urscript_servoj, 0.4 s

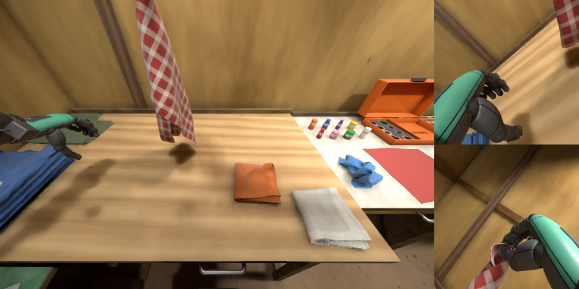R joints 131 20 -85 94 45 -47 72, 560 146 1318, 66 43 -62, 51 34 79, 0, tips 15 48 121, 20 59 126, 4 55 125, -13 51 122, -28 52 109. L joints 32 118 -32 124 84 -22 30, 487 391 979, 24 -2 -97, -97 10 -24, 65, tips 15 -7 124, 21 -87 125, 4 -87 125, -13 -88 122, -28 -89 109. Torso joints 206. Base. Head 0 32. Camera 165 0 1262, 75 0 -66, 0 -100 0
servoj([2.2935, 0.3465, -1.4899, 1.6388, 0.7809, -0.8175, 1.2545]) # right
rq_move(255) # right
set_thumb([0.015, 0.048, 0.121]) # right
set_index([0.020, 0.059, 0.126]) # right
set_middle([0.004, 0.055, 0.125]) # right
set_ring([-0.013, 0.051, 0.122]) # right
set_little([-0.028, 0.052, 0.109]) # right
servoj([0.5605, 2.0661, -0.5640, 2.1600, 1.4662, -0.3808, 0.5305]) # left
rq_move(83) # left
set_thumb([0.015, -0.007, 0.124]) # left
set_index([0.021, -0.087, 0.125]) # left
set_middle([0.004, -0.087, 0.125]) # left
set_ring([-0.013, -0.088, 0.122]) # left
set_little([-0.028, -0.089, 0.109]) # left
set_torso([0.206])
set_base([0.000, 0.000, 0.0000])
set_head([0.0014, 0.5514])

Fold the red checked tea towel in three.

servoj([2.3186, 0.3635, -1.4810, 1.7745, 0.7463, -0.9146, 1.3497]) # right
set_thumb([0.019, 0.072, 0.108]) # right
set_index([0.020, 0.038, 0.117]) # right
set_middle([0.004, 0.046, 0.121]) # right
servoj([0.5623, 2.0677, -0.5644, 2.1606, 1.4690, -0.3807, 0.5288]) # left
rq_move(82) # left
set_index([0.020, -0.087, 0.125]) # left
set_little([-0.028, -0.089, 0.110]) # left
set_base([0.000, 0.000, 0.0003])
set_head([-0.0002, 0.5528])
